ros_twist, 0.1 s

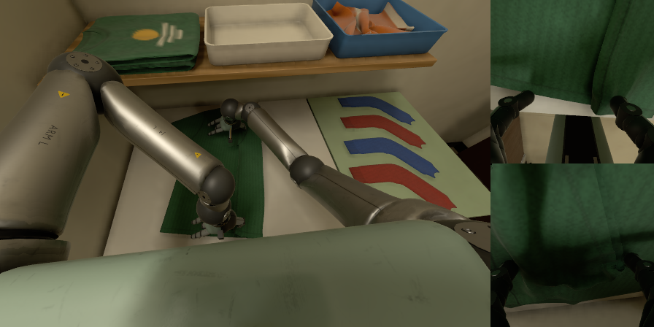R 711 2 772, 42 5 -91, 1 100 6, 115, tips 0 -69 145, 23 102 129, 0 64 147, -23 102 129. L 245 51 803, 1 1 -100, 0 -100 -1, 82, tips 0 51 145, 23 -101 131, 0 -49 146, -23 -101 131. Base. Head -6 59. Camera 122 -7 1413, 51 -6 -86, -11 -99 0

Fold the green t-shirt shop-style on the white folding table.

right_twist: {linear: {x: -0.003, y: 0.015, z: 0.003}, angular: {x: -0.02, y: -0.01, z: 0.00}}
right_gripper: {position: 0.097}
right_thumb: {thumb_x: 0.000, thumb_y: 0.009, thumb_z: 0.001}
right_index: {index_x: 0.000, index_y: 0.000, index_z: 0.000}
right_middle: {middle_x: 0.000, middle_y: 0.000, middle_z: 0.000}
right_ring: {ring_x: 0.000, ring_y: 0.000, ring_z: 0.000}
left_twist: {linear: {x: 0.000, y: 0.000, z: 0.000}, angular: {x: 0.00, y: 0.00, z: 0.00}}
left_gripper: {position: 0.082}
left_thumb: {thumb_x: 0.000, thumb_y: 0.000, thumb_z: 0.000}
left_index: {index_x: 0.000, index_y: 0.000, index_z: 0.000}
left_middle: {middle_x: 0.000, middle_y: 0.000, middle_z: 0.000}
left_ring: {ring_x: 0.000, ring_y: 0.000, ring_z: 0.000}
cmd_vel: {linear: {x: 0.000, y: 0.000}, angular: {z: 0.00}}
head: {pan: 0.00, tilt: 0.00}
